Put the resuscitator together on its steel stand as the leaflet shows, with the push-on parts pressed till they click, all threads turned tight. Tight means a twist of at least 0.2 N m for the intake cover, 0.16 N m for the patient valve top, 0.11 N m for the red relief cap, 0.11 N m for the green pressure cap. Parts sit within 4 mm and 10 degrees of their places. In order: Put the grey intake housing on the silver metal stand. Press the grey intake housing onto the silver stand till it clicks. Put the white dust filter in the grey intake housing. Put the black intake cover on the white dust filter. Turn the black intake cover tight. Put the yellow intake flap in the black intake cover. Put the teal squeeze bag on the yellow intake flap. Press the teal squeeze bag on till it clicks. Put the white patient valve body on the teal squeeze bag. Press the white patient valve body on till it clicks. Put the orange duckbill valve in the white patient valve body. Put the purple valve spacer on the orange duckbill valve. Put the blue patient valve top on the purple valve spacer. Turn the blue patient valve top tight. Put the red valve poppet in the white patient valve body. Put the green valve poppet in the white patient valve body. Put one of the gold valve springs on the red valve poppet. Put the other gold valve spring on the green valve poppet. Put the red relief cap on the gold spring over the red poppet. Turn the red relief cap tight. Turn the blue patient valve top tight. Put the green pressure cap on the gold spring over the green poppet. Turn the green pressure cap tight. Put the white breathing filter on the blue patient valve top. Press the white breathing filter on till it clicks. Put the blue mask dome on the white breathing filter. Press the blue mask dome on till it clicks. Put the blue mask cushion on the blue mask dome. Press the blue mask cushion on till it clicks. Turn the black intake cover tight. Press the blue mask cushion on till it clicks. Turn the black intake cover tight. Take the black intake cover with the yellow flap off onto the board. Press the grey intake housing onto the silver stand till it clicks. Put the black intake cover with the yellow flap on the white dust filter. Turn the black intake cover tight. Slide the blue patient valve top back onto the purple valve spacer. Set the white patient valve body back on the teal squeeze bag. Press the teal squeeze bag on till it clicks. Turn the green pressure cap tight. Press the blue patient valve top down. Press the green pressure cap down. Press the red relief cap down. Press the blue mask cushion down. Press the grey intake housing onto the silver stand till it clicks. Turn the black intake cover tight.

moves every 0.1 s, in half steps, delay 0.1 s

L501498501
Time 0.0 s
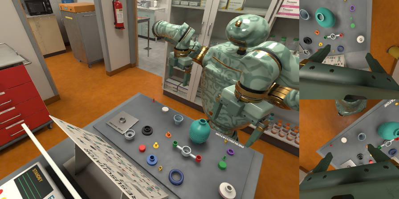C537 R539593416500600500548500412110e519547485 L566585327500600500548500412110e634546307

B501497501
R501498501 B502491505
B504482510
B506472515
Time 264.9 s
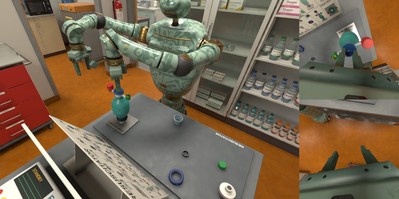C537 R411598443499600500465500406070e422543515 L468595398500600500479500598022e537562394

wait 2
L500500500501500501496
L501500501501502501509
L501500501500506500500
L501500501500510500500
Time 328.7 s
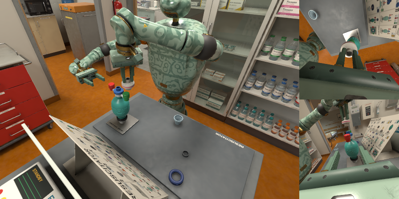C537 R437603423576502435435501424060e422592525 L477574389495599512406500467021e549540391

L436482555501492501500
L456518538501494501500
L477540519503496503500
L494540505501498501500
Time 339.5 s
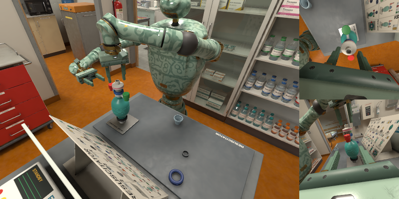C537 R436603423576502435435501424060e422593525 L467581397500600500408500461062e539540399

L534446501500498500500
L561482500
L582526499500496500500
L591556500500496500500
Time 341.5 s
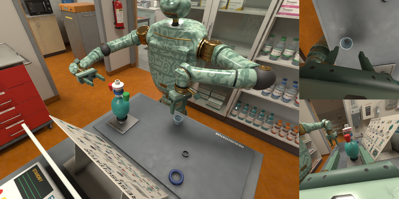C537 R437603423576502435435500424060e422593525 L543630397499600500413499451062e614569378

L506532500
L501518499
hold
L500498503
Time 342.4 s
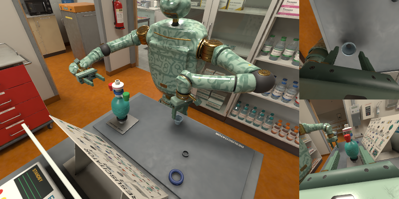C537 R437603423576502435435501424060e422593525 L544636397499600500413499451062e614571378

L501528501
L501532501
L501526501
L501514501
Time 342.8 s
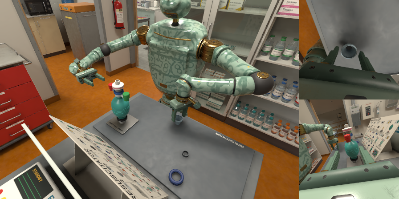C537 R437603423576502435435501424060e422593525 L544642397499600500413499450062e614574378

hold
hold
L500498500500500500484
hold
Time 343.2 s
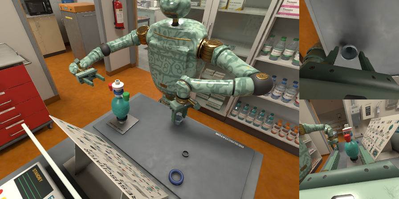C537 R437603423576502435435501424060e422593525 L544643397499600500413499450049e614574379

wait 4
L501498501
L500484503
L499464501
L494438500503500500500
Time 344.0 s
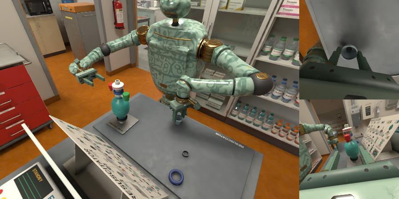C537 R437603423576502435435501424060e422593525 L544640397499600500413499450049e614572378

L484420501
L466410502504498502500
L446410501e451448486
L429414501504500502500e434446485
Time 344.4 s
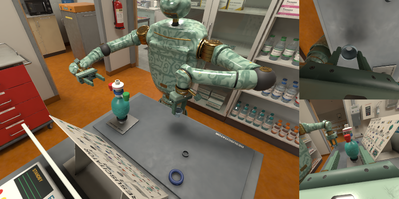C537 R437603423576502435435500424060e422593525 L540624397498600502414500449049e609564377

L418422501503500503500e425450488
L412428500504500504500
L414432499
L412432500503500503500
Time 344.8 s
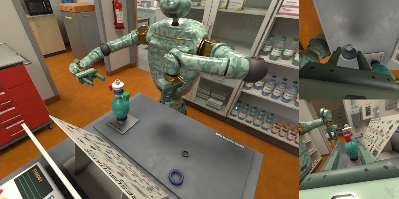C537 R437603423576502435435501424060e422593525 L523608398497600505414500449049e592554375

L412430500504498504500
L412430500
L412430500503500503500
L412430500503500503500
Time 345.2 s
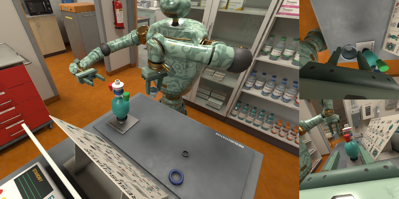C537 R437603423576502435435501424060e422593525 L504594398496600507414500449049e575545378

L412432500504500504500
L414432499504498504500
L414432499
L415432500503498503500
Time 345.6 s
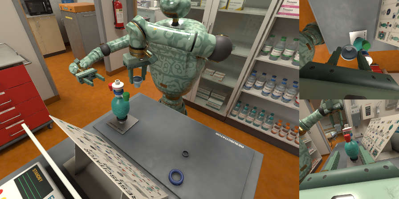C537 R437603423576502435435501424060e422593525 L486579398494599511414501448049e558538387

L419440499
L432462498501500504500
L446486499
L470510498e467522515
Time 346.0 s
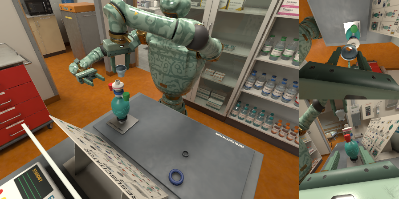C537 R436603423576502435435501424060e422593525 L470569398493599513414500448049e542535398

L490522498
L501518499
hold
hold
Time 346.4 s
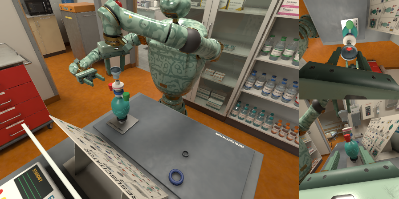C537 R437603423576502435435501424060e422593525 L467572398492599512415499448049e541539397

hold
hold
hold
hold
L504504493501500501500
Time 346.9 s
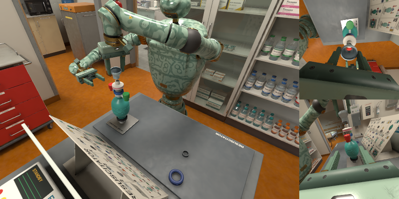C537 R436603423576502435435501424060e422593525 L467572398492599512415499448049e541539397

L507512487
L509512489
L506510497
L501506501
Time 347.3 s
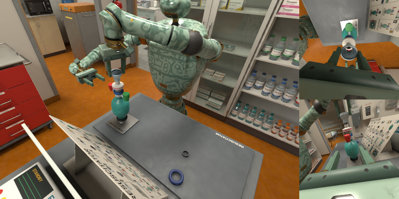C537 R437603423576502435435501424060e422593525 L468574396491599513415499448049e543540395

L500506503
L498502504
L498500504
L498500504499500499500
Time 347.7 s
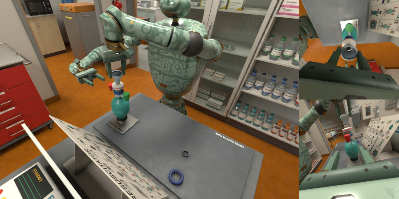C537 R437603423576502435435501424060e422593525 L468575396491599513415499448049e543541395

L498500504496500496500
L498502504492500494500
L498502504487500493500
L500504503485500492500
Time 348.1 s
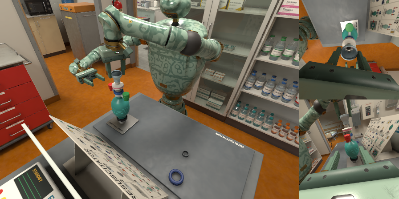C537 R436603423576502435435501424060e422593525 L468576397494599509415500448049e540540397

L500504503485500492500
L500510503
L501514501497500497500
L503512500
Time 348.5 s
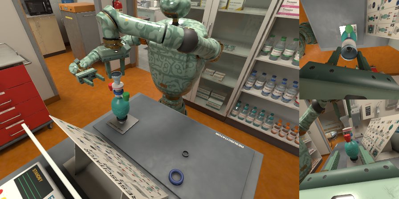C537 R436603423576502435435501424060e422593525 L467578397499600501415499448049e539540399

L501504501
hold
hold
hold
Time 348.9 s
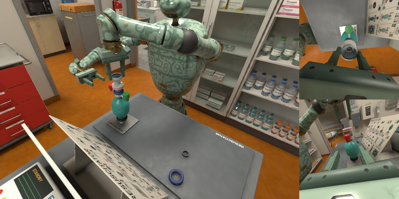C537 R436603423576502435435501424060e422593525 L468579397499600501415500448049e539540399

L501498501500500500510
L501498501500500500508
hold
hold
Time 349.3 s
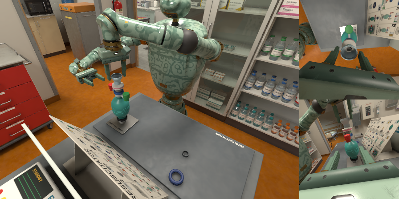C537 R436603423576502435435501424060e422593525 L468579397499600501415500448057e539540399

hold
L501492501
L501484501
L500480500
L500482500
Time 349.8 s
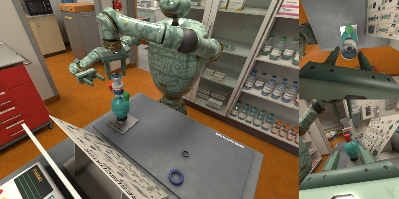C537 R436603423576502435435501424060e422593525 L468577397499600501415500448057e538539400

hold
L501496501
hold
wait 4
L503498500500500500481
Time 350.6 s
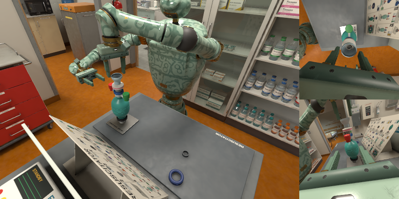C537 R437603423576502435435501424060e422593525 L467575397499600501415500448057e538538400

hold
hold
L500500500
hold
L501504501499500499500
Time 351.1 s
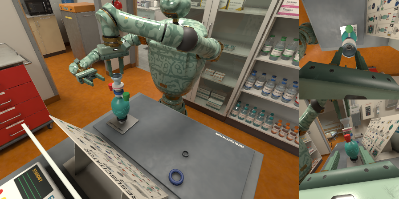C537 R437603423576502435435501424060e422593525 L468575397499600501415500448038e538538400

L501506501
L501508501
hold
L501504501
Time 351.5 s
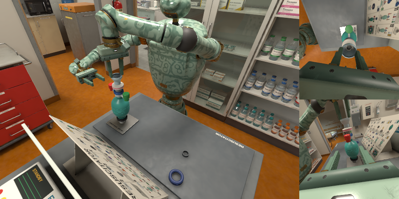C537 R437603423576502435435500424060e422593525 L468576397500600500415500448038e538538400

hold
hold
L500510500
L499516499501500499500
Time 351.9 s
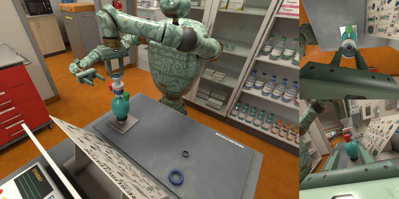C537 R437603423576502435435500424060e422593525 L468576397500600500415500448038e538539400

L499522499
L499528499
L497528497
hold
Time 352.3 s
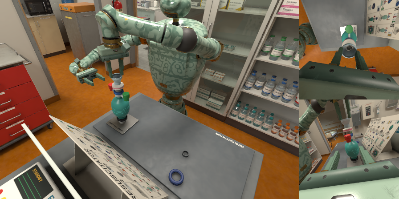C537 R437603424576502435435500424060e422593525 L468576397500600500415500448038e538539400

L497528497
hold
L499522499
L500514500
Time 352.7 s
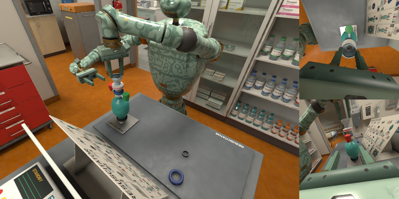C537 R437603424576502435435500424060e422593525 L468576397500600500415500448038e538539400

L500508500
L500502500500500500500
hold
L501502501
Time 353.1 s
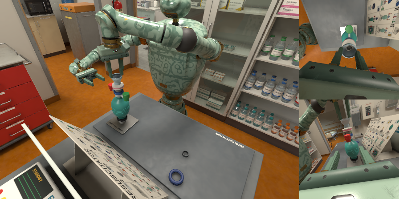C537 R437603423576502435435501424060e422593525 L467576397500600500415500448038e538539400

hold
hold
L500500500500500500532
L500496500
L501482501
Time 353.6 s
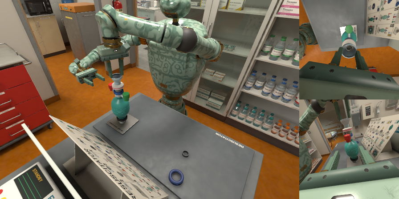C537 R436603423576502435435500424060e422593525 L467576397500600500415500448068e538539400

L506468497
L520470481
L536484460
L550518442
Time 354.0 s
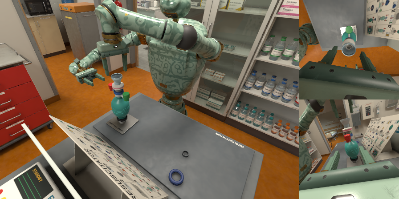C537 R436603423576502435435500424060e422593525 L470571395500600500415500448070e541536399

R501500499 L557550432
L560568430
L561568431500502500500
L560568432
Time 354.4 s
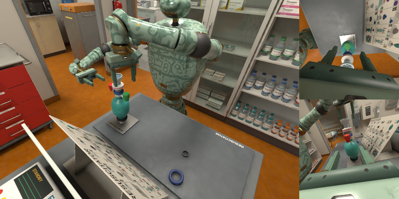C537 R436603423576502435435501424060e422593525 L481581380500600500415500448070e553544386

L560568432
L560568432
L561568431
L560566432
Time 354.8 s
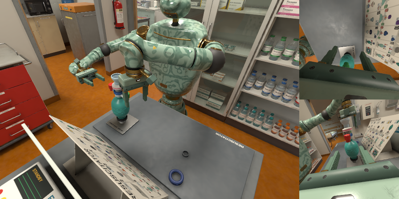C537 R436603423576502435435501424060e422593525 L493596366500600500414500449070e565555379

L560568432
L560568432
L561568431
L561566431e537536493
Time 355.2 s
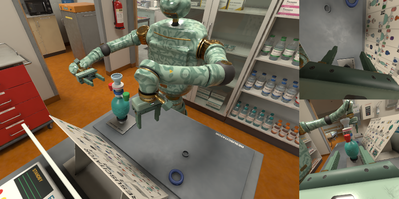C537 R436603423576502435435501424060e422593525 L505610351499600500414500449070e575565375

L560566432
L560568432497502500500
L558568434
L558564434
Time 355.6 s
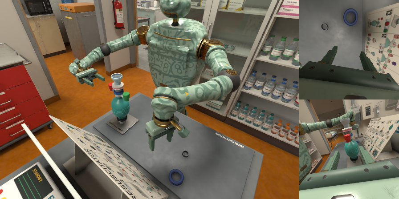C537 R436603423576502435435501424060e422593525 L518624337499600500414499450070e580573375

L554560438500500500500
L548554446
L538546459
L522536474
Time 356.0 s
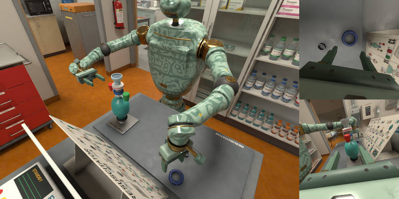C537 R436603423576502435435501424060e422593525 L528637324499600500414500450070e579578376

L510528488
L503514497
hold
hold
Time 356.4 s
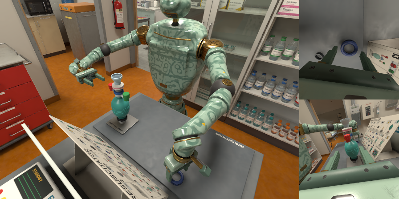C537 R436603423576502435435501424060e422593525 L530642321499600500414499450070e578580376

hold
hold
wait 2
L500516500
L499530499
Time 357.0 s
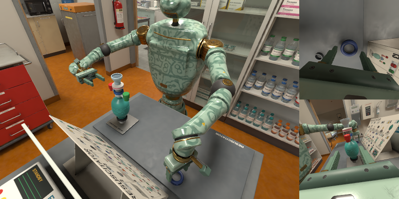C537 R437603423576502435435500424060e422593525 L530643321499600500414499450070e578581376

L499534501
L500526500499502501500
L501516501
hold
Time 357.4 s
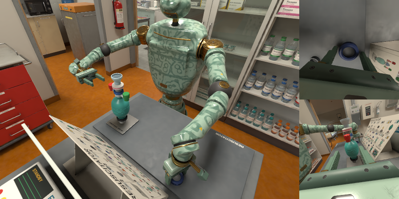C537 R437603423576502435435501424060e422593525 L530649321499600499413499450070e577583377

hold
hold
L500498500500500500481
hold
hold
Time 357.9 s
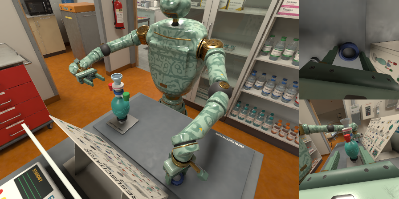C537 R437603423576502435435501424060e422593525 L530649321499600499413499450057e577583377

hold
L501500501
hold
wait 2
L497484506
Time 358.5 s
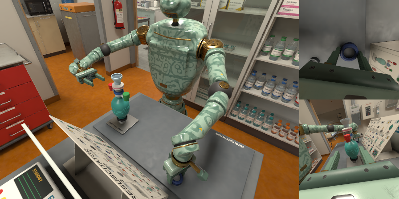C537 R436603423576502435435501424060e422593525 L530649321499600499413499451053e577583377

L490468512
L475448529e519474493
L462438547500498503500e523468492
L452430559e519466493
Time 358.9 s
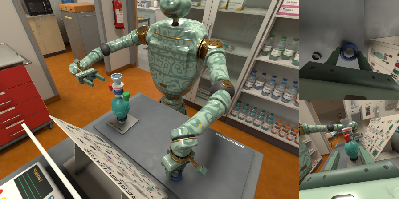C537 R436603423576502435435500424060e422592525 L526641325499600499413498450053e581579376

L447426564
L444422566499500501500
L444418566
L444420566500500503500
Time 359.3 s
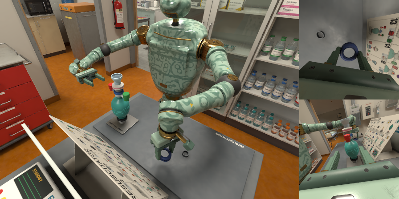C537 R436603423576502435435501424060e422593525 L516626339497600498413496450053e581572375

L443418568
L443420568500500503500
L444422566500498503500
L444422566
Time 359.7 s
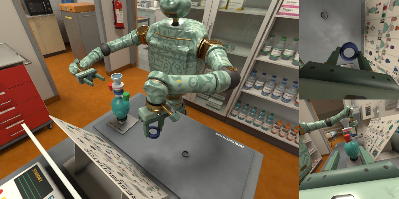C537 R436603423576502435435501424060e422593525 L504610353496600497414495450053e575563376

L444422566500500503500
L444422566
L446420568499500501500
L446420568
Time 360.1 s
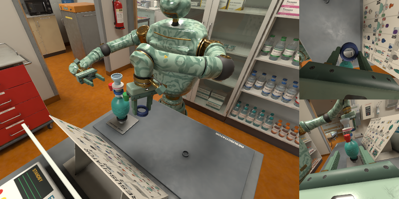C537 R437603423576502435435501424060e422593525 L493594366494600497414494449053e565552379

L446420568500500503500
L446422565
L446422565500500503500
L446422568
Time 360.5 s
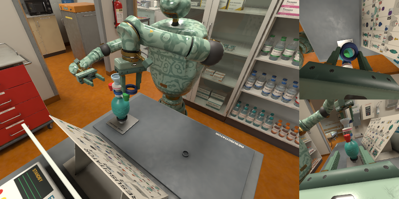C537 R437603423576502435435501424060e422593525 L482577380493600496414493449053e554540387

L446424568497498503500
L444440569
L446462568500500503500
L462506547500500503500
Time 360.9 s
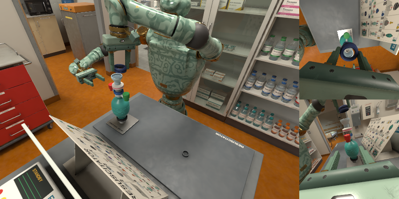C537 R437603423576502435435500424060e422593525 L470564395492600495415491448053e542532400

L481544521
L497552503
L501538499
L501518501
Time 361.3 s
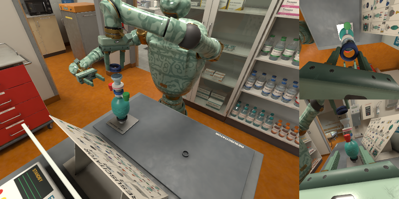C537 R437603423576502435435501424060e422593525 L467571399491600495415490448053e541537398

hold
hold
hold
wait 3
L511502497499500501500
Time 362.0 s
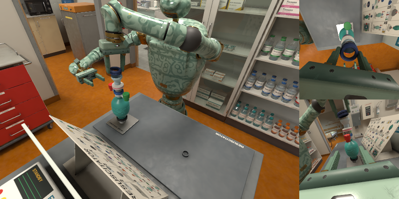C537 R436603423576502435435501424060e422593525 L466572399491599495415490448053e541537398

L519504493
L514508495
L504510499
L500510500
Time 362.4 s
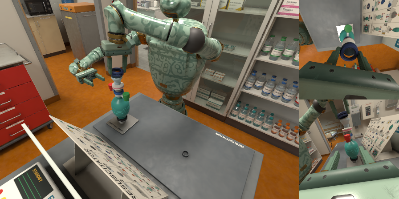C537 R437603423576502435435501424060e422593525 L469574398490599495415489448053e544538395

L500506500
hold
L501500501
hold
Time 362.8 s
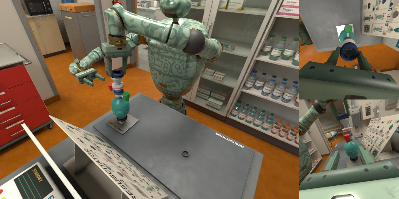C537 R436603423576502435435501424060e422593525 L469575398491599495415489448053e544539395

hold
L501500501500500500511
L501502501
L499502499
L496502496
